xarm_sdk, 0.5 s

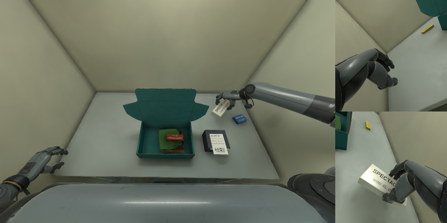R 571 -353 123, 3 -3 -100, 68 74 0, 53, tips 17 10 124, 27 80 125, 6 80 125, -14 43 56. L 248 498 121, 35 0 -94, -94 0 -35, 29, tips 17 -24 123, 26 -70 124, 6 -70 124, -15 -70 121. Base. Head 0 54. Camera 123 0 679, 58 0 -81, 0 -100 0
right.set_servo_cartesian([571.5, -352.7, 122.5, 179.7, 2.5, 137.3])
right.set_gripper_position(469)
right.move_thumb(16.6, 10.3, 123.8)
right.move_index(26.6, 79.9, 124.7)
right.move_middle(5.6, 79.7, 124.8)
right.move_ring(-13.6, 43.1, 56.2)
left.set_servo_cartesian([248.0, 497.7, 121.1, -159.3, 0.1, -90.0])
left.set_gripper_position(261)
left.move_thumb(16.5, -24.0, 123.4)
left.move_index(25.6, -69.7, 124.3)
left.move_middle(5.6, -70.3, 124.4)
left.move_ring(-14.7, -70.3, 121.0)
base.move(0.0, 0.0, 0.0)
head.move(0.1, 54.4)

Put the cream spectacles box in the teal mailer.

right.set_servo_cartesian([539.5, -350.8, 131.0, 180.0, 2.2, 154.5])
right.set_gripper_position(339)
right.move_thumb(19.9, 41.4, 118.6)
right.move_index(25.6, 65.7, 122.7)
right.move_middle(5.6, 63.1, 120.8)
right.move_ring(-13.5, 43.1, 56.1)
left.set_servo_cartesian([247.6, 498.0, 121.0, -159.3, 0.1, -90.0])
left.set_gripper_position(263)
left.move_thumb(16.6, -23.8, 123.4)
left.move_index(25.7, -70.0, 124.2)
left.move_middle(5.6, -70.4, 124.3)
left.move_ring(-14.8, -70.3, 120.9)
